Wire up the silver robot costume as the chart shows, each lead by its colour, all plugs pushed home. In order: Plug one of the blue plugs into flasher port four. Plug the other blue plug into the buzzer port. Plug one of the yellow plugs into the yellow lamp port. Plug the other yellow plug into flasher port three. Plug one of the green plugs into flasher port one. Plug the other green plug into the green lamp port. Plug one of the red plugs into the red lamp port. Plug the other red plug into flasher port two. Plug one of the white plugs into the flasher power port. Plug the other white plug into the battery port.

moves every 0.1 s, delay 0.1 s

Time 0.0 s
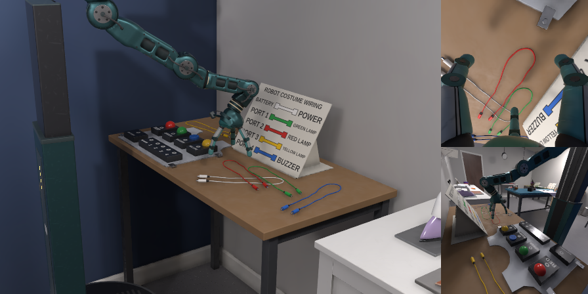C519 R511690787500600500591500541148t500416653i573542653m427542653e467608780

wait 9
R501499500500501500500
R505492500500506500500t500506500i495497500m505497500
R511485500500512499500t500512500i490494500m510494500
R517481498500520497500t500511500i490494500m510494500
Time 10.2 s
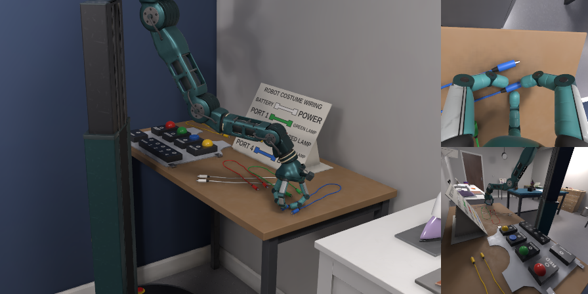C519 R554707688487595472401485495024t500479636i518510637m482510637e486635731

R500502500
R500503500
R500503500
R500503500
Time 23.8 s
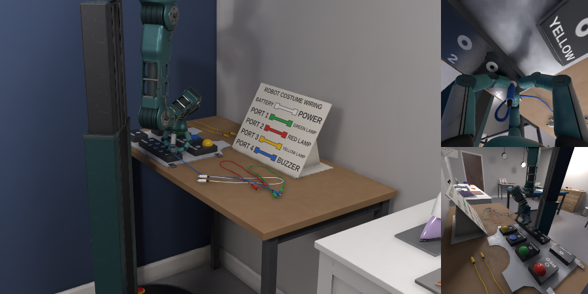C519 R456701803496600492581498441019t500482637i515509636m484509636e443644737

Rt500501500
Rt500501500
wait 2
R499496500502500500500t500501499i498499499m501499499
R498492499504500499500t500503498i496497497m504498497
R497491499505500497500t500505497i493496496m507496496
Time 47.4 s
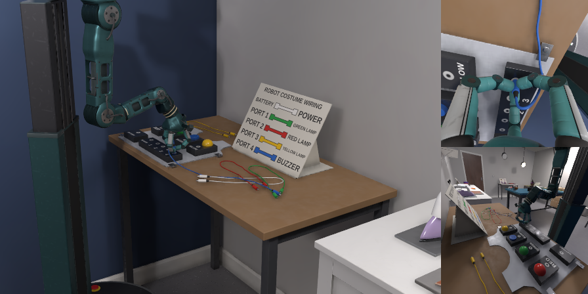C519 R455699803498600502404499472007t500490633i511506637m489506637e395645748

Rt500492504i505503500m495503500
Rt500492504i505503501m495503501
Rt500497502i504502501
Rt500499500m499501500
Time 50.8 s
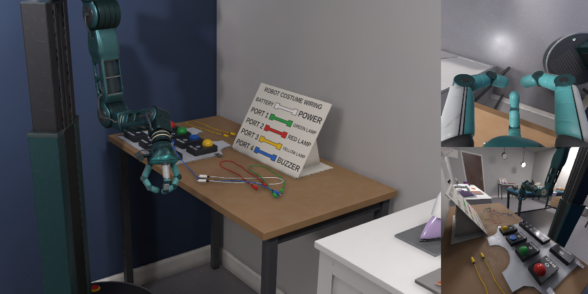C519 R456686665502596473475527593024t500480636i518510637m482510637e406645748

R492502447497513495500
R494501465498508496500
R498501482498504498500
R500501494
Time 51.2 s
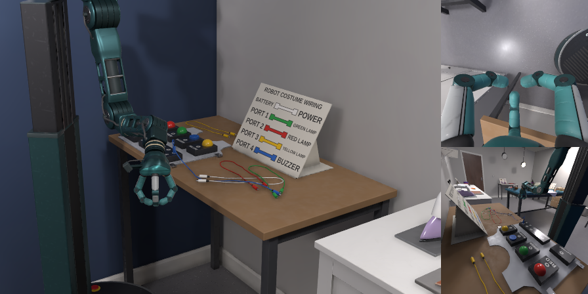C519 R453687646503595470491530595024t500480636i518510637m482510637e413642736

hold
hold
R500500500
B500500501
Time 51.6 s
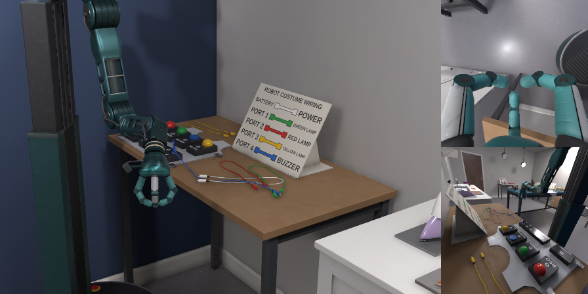C519 R453687646503595469492531595024t500480636i518510637m482510637e413642735

B503500507
B508500518
B514500532
R503501501 B519501545
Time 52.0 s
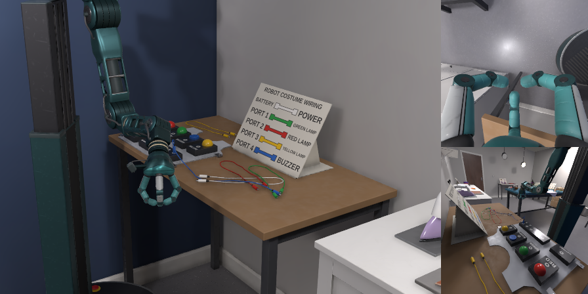C519 R458686648504595469489531594024t500480636i518510637m482510637e415642735

B524501556
R503500501 B528502564
B532502571
B534502576
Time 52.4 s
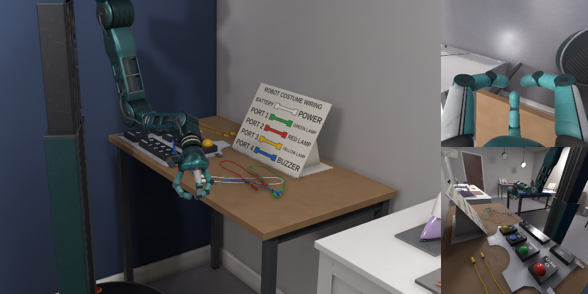C519 R487687663509595470473531591024t500480636i518510637m482510637e427642741

B534502578
B534503579
R500500501 B533503576
B531502569
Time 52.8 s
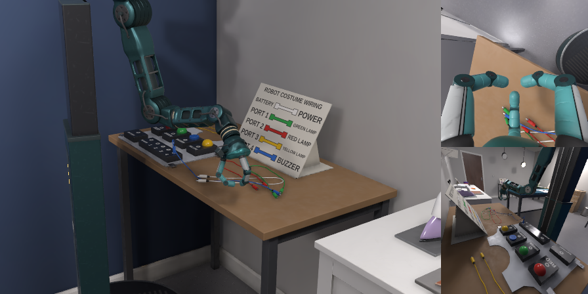C519 R520687690515595473453531582024t500480636i518510637m482510637e444642752

B527502561
B523502553
B519501543
R498499499 B514501529
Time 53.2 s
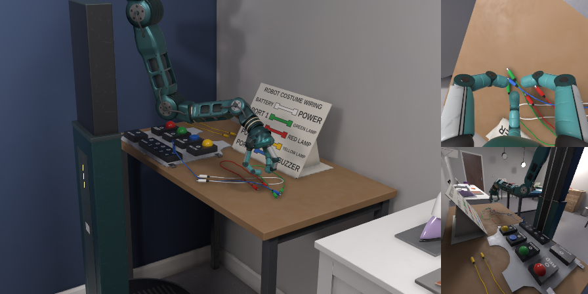C519 R540687716520595476439531573024t500480636i518510637m482510637e455642764

B508501517
R498500498
hold
hold
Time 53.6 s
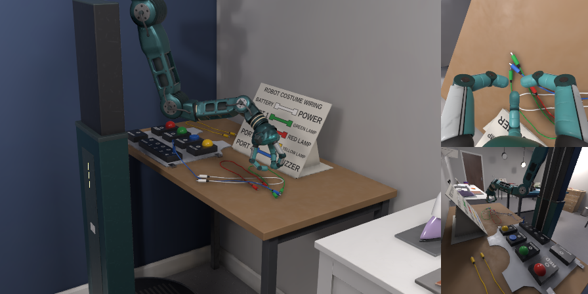C519 R545687722521595477436531570024t500480636i518510637m482510637e458642769

hold
hold
hold
B500500500
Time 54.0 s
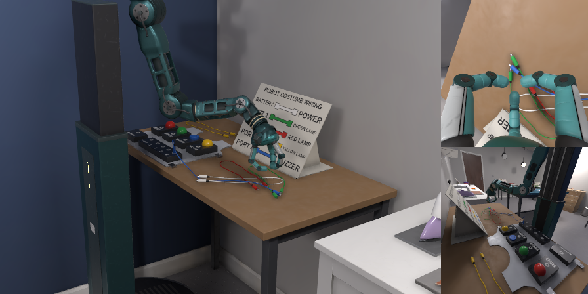C519 R544687722521595477436531570024t500480636i518510637m482510637e458642769

hold
hold
hold
hold
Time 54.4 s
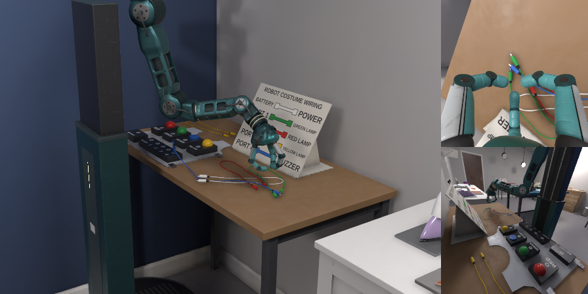C519 R544687722521595477436531570024t500480636i518510637m482510637e458642769

R502509499
R505519497
R507531495
R509537494
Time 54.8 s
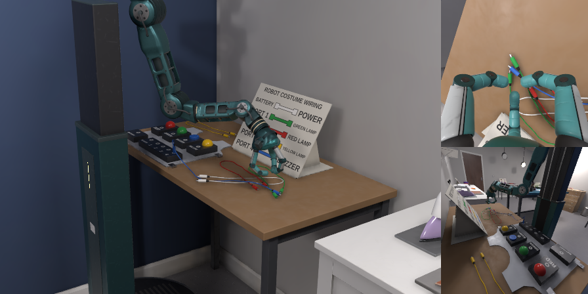C519 R546694721521595477436531570024t500480636i518510637m482510637e460641768

R508537494
R507530494500499500500
R505520496
R502511498
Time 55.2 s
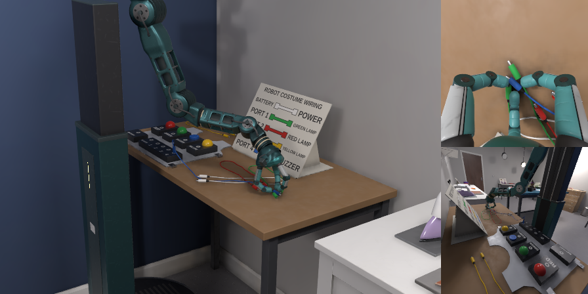C519 R549706718521595477435531570024t500480636i518510637m482510637e465640766

hold
hold
hold
hold
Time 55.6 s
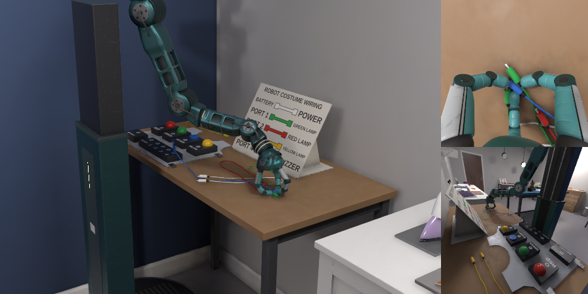C519 R549708718521595477435531570024t500480636i518510636m482510636e466639765

hold
R500501501
R500502502
hold
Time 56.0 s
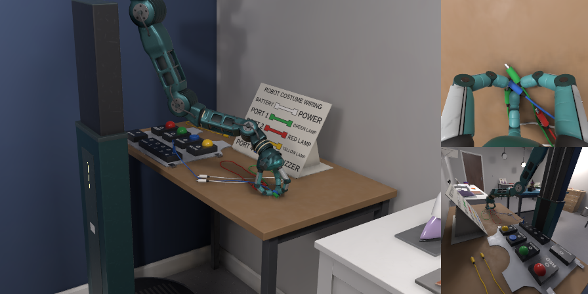C519 R549708718521595477435531570024t500480636i518510636m483510636e466639765

hold
hold
Rt500505500i496498500m504498500
hold
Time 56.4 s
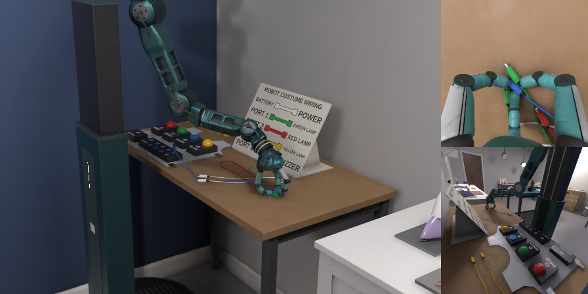C519 R549708719521595477435531570022t500481636i517510636m483510636e466639765

Rt500499500i499499500
Rt500500499i498499498m501499499
Rt500502498i496498497m503498497
hold
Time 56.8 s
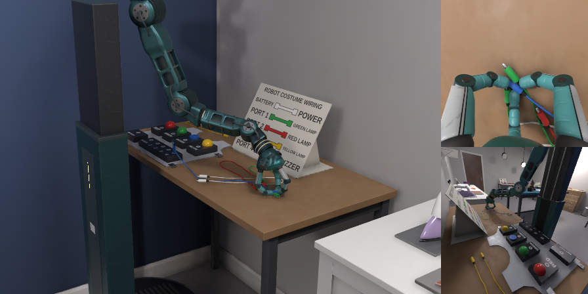C519 R549708719521595477435531570019t500482636i516509636m485508636e466639765

Rt500503499
hold
hold
hold
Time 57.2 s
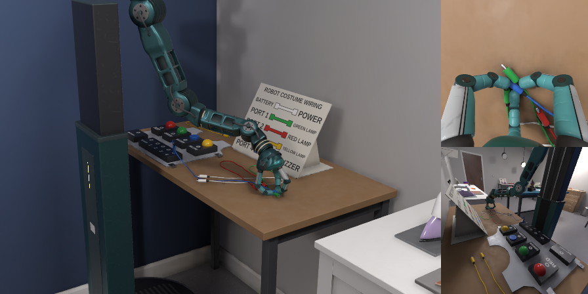C519 R549708719521595477435531570018t500482635i515509636m485508635e466639765

Rt500501500i498499499m501499499
Rt500500499i499500500m501500500
Rt500499500i501501500m499500500
Rt500498500m499501500
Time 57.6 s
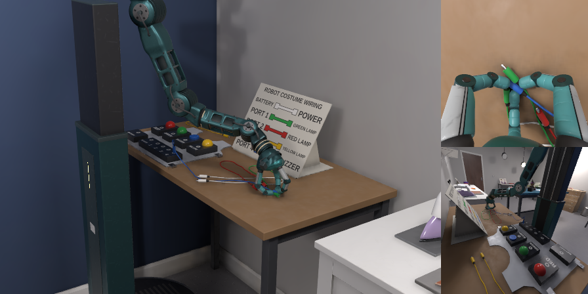C519 R549708719521595477435531570019t500482635i515509636m485509635e466639765

hold
hold
hold
Ri501501501
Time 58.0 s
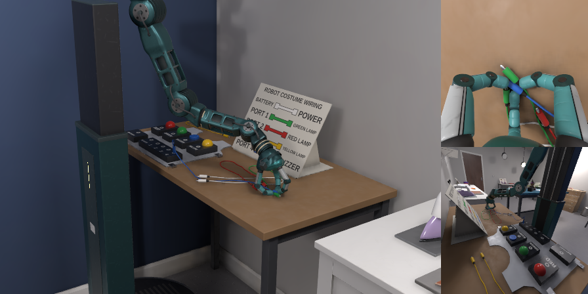C519 R549708719521595477435531570021t500480635i516509635m485509635e466639765

Ri502501501m499501500
hold
R499498500
R499488501i502501501m499500501
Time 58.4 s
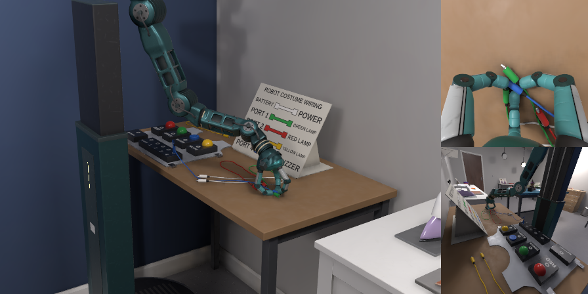C519 R549708719521595477435531570022t500480635i517510636m484509635e466639765

R499474501
R498458503i499500500
R495451505t500500501i499500500
R493458508
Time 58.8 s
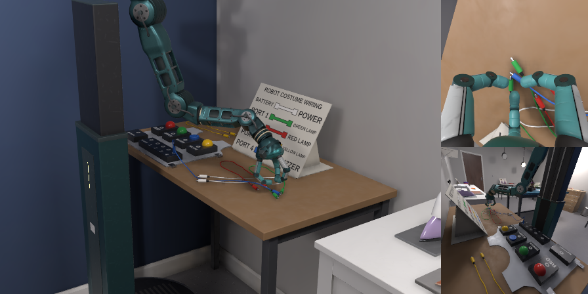C519 R548693720521595477436531570023t500480635i517510636m483510636e462641767

R491471510m499500500
R492488509i501500500
R495500507t500499500
R497504503
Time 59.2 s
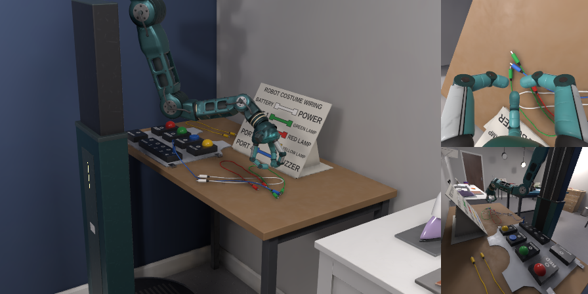C519 R545686723521595477435531570023t500480636i517510636m483510636e459642769

R499503501
hold
hold
hold
R502508498500499500500
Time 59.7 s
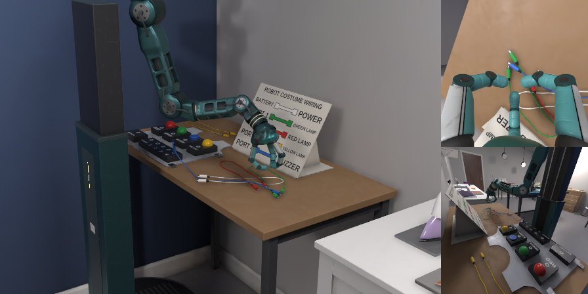C519 R544687724521595477435531570024t500479636i518510636m482510636e458642769

R505518496500497500500
R507531492500496500500
R509538491501495500500
R508537491501495500500
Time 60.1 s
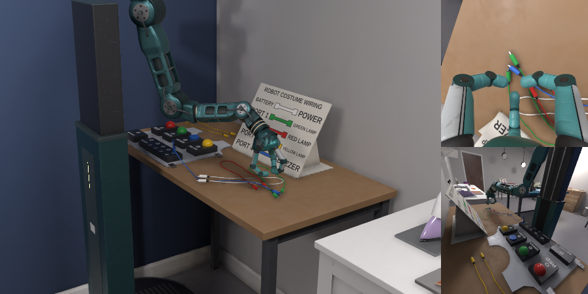C519 R546696722521595478432531567024t500479636i518510636m482510636e461641767

R507530493500496499500
R504520496
R502511498
hold
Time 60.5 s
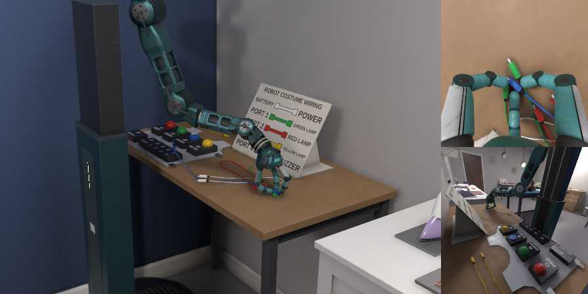C519 R549707719523595480429530564024t500479636i518510636m482510636e464640765

hold
hold
hold
hold
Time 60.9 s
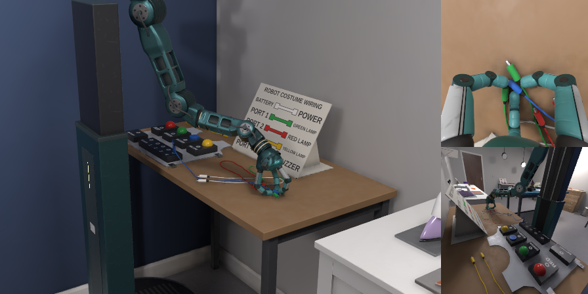C519 R549708719523595480430531564024t500479636i518510636m482510636e464640765

R500501500
R500502501
Ri500500501
Rm500500501
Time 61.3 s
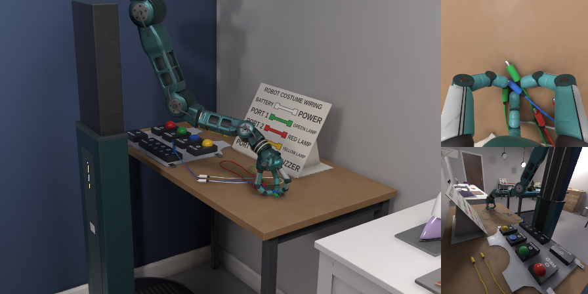C519 R549708719523595479430531564024t500479636i518510636m483510636e464640765

hold
hold
Rt500505501i496498501m504498501
Rm504498500
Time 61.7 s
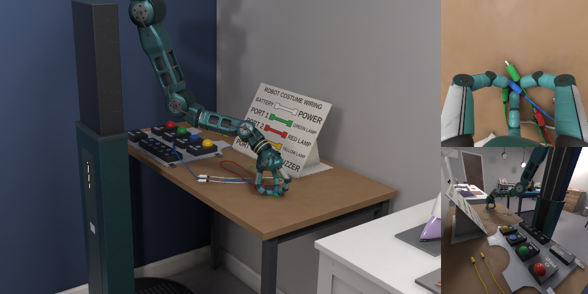C519 R549708719523595479430531564024t500479636i517510636m483510636e465640765

Rt500499500i500500501m502499500
Rt500500499i498499498m502499498
Rt500502498i496498496m503498497
hold
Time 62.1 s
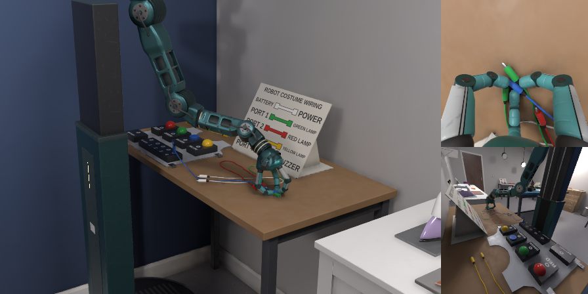C519 R549708719523595479430531564019t500481636i515509636m485508636e465640765

Rt500503499m503498498
hold
hold
hold
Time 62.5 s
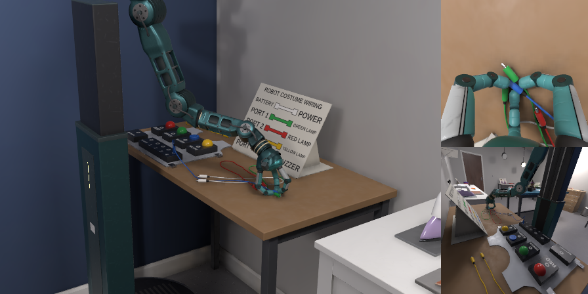C519 R549708719523595479430531564018t500482636i515509636m486508636e465640765

Rt500501499i498499499m502499499
Rt500499500i499500500m501500500
Ri501501500m499501500
Rt500498500
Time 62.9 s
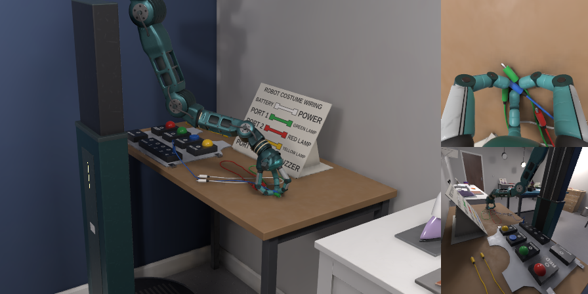C519 R549708719523595479430531564018t500482635i515509636m486508636e464640765

hold
hold
Rm499501500
Ri502501500
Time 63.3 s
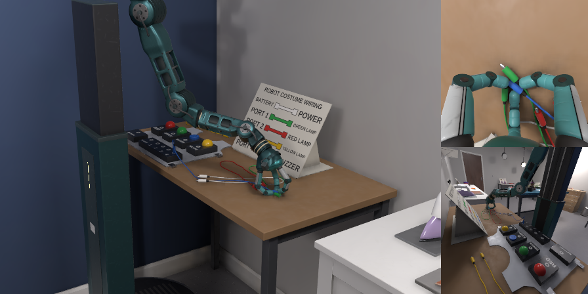C519 R549708719523595480430531564021t500480635i516509635m485509635e465640765

Ri502501501
hold
hold
R500487500
